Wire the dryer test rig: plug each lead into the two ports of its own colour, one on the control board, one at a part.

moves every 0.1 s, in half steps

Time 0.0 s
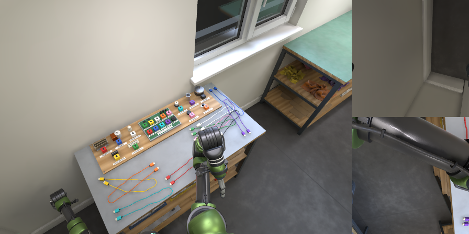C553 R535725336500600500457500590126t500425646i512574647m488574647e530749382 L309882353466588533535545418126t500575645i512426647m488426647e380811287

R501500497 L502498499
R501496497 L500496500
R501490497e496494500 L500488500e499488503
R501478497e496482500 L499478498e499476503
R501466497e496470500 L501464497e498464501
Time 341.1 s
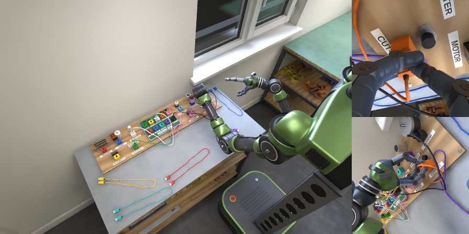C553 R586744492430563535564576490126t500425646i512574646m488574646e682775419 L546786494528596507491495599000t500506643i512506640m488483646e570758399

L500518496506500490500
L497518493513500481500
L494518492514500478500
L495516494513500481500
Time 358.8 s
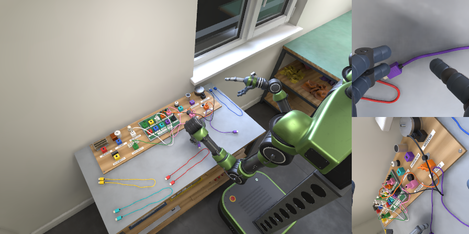C553 R586744492430563535564576490126t500425646i512574646m488574646e682775419 L528789427499600502557499582043t500531646i512471647m488470647e579773364

L501450497510492502500t500495500i500505500m500506500
L501468497507496501500t500498500i500501500m500502500
Lt500489497i500508498m500509498
Lt500499500i500501500m500502500
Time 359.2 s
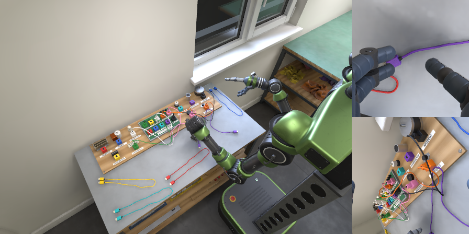C553 R586744492430563535564576490126t500425646i512574646m488574646e682775419 L528783427498600507554495584032t500525645i512476646m488476647e578773364

Lt500491497i500507498m500508498
Lt500503501i500499501m500498500
Lt500501501m500500501
L503500501502498504500t500501501i500499501m500500501
L505502506506496508500t500491497i500506498m500507498
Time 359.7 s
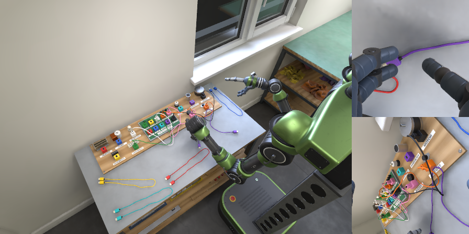C553 R586744492430563535564576490126t500425646i512574646m488574646e682775419 L528783427498600507554495584027t500522645i512478646m488479647e578773364

L507504510511492515500t500495499i500504499m500504499
L509506514517488521500t500489496i500509497m500509497
L508506516521486526500t500505502i500498501m500497501
L509506518524484528500
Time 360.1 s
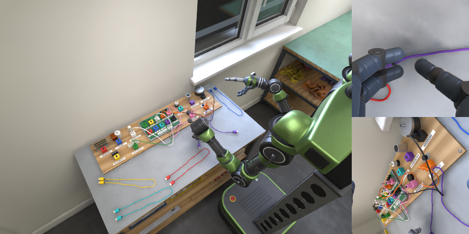C553 R586744492430563535564576490126t500425646i512574646m488574646e682775419 L529784430487598514549494587011t500514643i512485644m488485645e585775360

L509504518526482532500
L507502514529482533500t500503501i500498501
L506502513531484532500
L504502509531484532500
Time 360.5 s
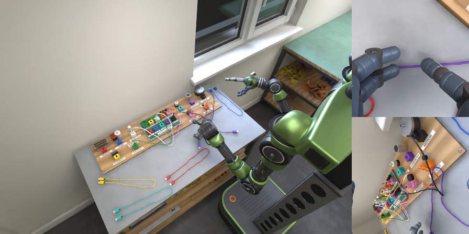C553 R586744492430563535564576490126t500425646i512574646m488574646e682775419 L529785433468591527542488590023t500521645i512480646m488480646e596775350

L505504506531484532500
L504504505532484531500
L505504502532486531500
L504502500532486531500
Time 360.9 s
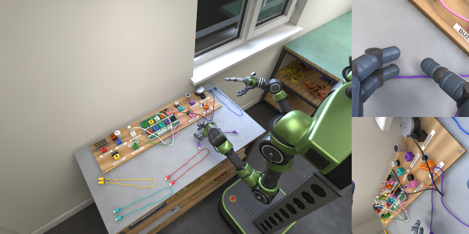C553 R586744492430563535564576490126t500425646i512574646m488574646e682775419 L530785435450577539536479591024t500521645i512480646m488480646e608774338

L505502497532486531500
L504500494534486530500
L504500489534484530500
L503498483533482528500
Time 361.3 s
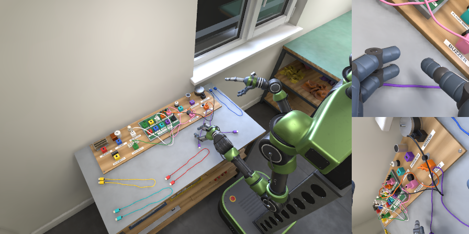C553 R586744492430563535564576490126t500425646i512574646m488574646e682775419 L530785434434559547534468588024t500521645i512480646m488480646e615770327

L501498479532478529500
L498496477530474526500
L494498474524472522500
L495498476517476516500
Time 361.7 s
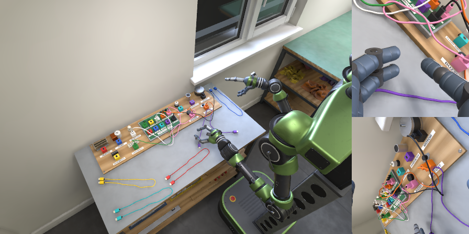C553 R586744492430563535564576490126t500425646i512574646m488574646e681775419 L529784431420540545528457586024t500521645i512480646m488480646e617767319

L497492484515480513500
L498490487511482510500
L498492487511476508500
L499496483506466504500
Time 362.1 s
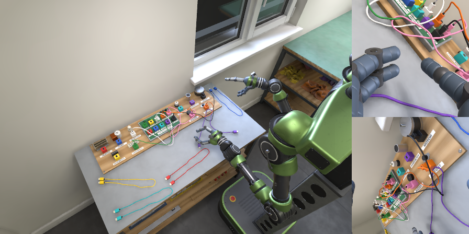C553 R586744492430563535564576490126t500425646i512574646m488574646e681775419 L528783428413531538521452585024t500521645i512480646m488480646e614767316

L498502481500460500500
L499504483495458498500
L500504487491458495500
L504502489489458492500
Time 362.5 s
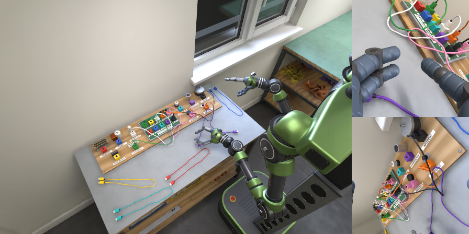C553 R586744492430563535564576490126t500425646i512574646m488574646e682775419 L528783425406531517500453588024t500521645i512480646m488480646e605769318

L506502490488458488500
L507500492485460487500
L507500492484462485500
L507498492484462485500
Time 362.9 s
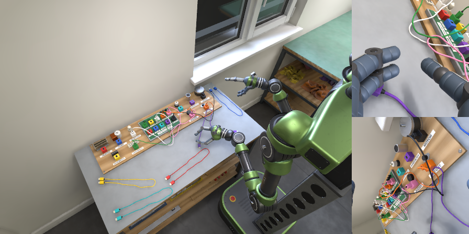C553 R586745492431563535564576490126t500425646i512574646m488574646e682775419 L528784423408538492476461589024t500521645i512480646m488480646e599772327

L508498494484462485500
L508496494484462485500
L506496495485462483500
L505496496485464483500
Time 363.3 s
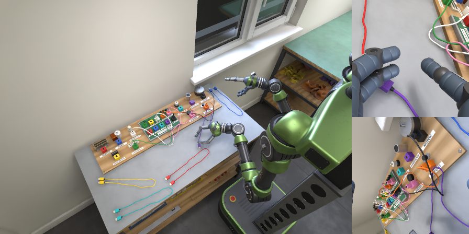C553 R586744492430563535564576490126t500425646i512574646m488574646e682775419 L530784422416544468454472584024t500521645i512480646m488480646e597775340

L504496498485464483500
L504496498485464483500
L504496498487464482500
L502496499486464480500
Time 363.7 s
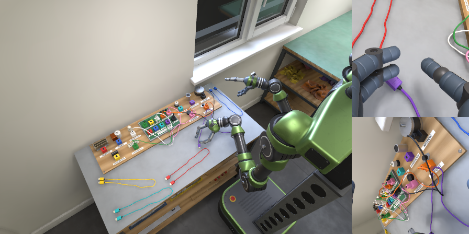C553 R586745492430563535564576490126t500425646i512574646m488574646e682775419 L531783421430548448435485574024t500521645i512480646m488480646e595775353

L500496500486464480500
L500498500484464481500
L498498501484464481500
L498500501484464481500
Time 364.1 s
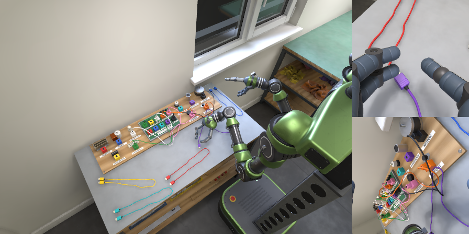C553 R586745492430563535564576490126t500425646i512574646m488574646e682775419 L531783421448550430420499559024t500521645i512480646m488480646e592774367

L498500501484464481500
L497502499485466483500
L497502499486470484500
L497502499489474485500
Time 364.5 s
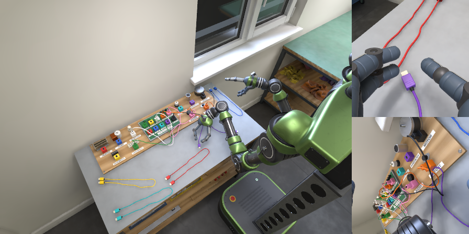C553 R586745492430563535564576490126t500425646i512574646m488574646e682775419 L531784421469547417410513542024t500521645i512480646m488480646e587771378

L499500498490480489500
L499498498493484490500
hold
hold
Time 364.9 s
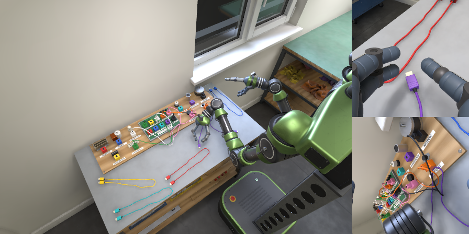C553 R586745492430563535564576490126t500425646i512574646m488574646e682775419 L531784421480544413407520531024t500521645i512480646m488480646e585769383

hold
L501514497499496498500
L501532497496492497500
L498544496496490495500
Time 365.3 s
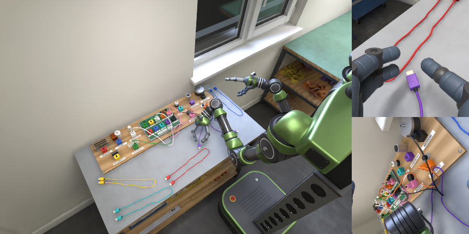C553 R586744492430563535564576490126t500425646i512574646m488574646e682775419 L531786421483544412407522529024t500521645i512480646m488480646e584769384

L498548496496490495500
L499546498
L501542497
L501532497
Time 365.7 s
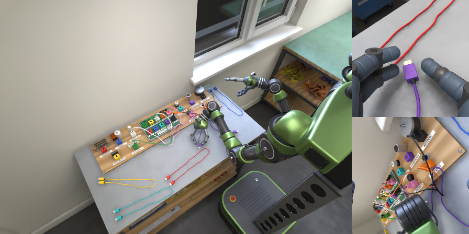C553 R586745492430563535564576490126t500425646i512574646m488574646e682775419 L531794420487542410406524524024t500521645i512480646m488480646e583768385

L501524497
L501514497
L502510499
hold
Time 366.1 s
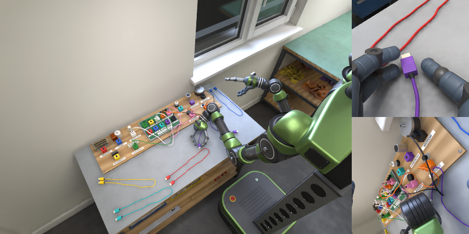C553 R586744492430563535564576490126t500425646i512574646m488574646e682775419 L531797420488542410406524524023t500521645i512480646m488480646e583769385

hold
hold
Lt500497500i500504500m500503500
Lt500496500m500504500
Lt500496500i500505500
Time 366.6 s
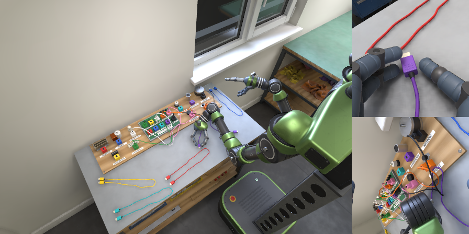C553 R586745492430563535564576490126t500425646i512574646m488574646e682775419 L531797420487542410406524524019t500518645i512483646m488481647e583768385

Lt500496500i500505500m500505500
Lt500496500i500505500m500505500
Lt500496500i500505500m500506500
Lt500496500i500505500m500507499
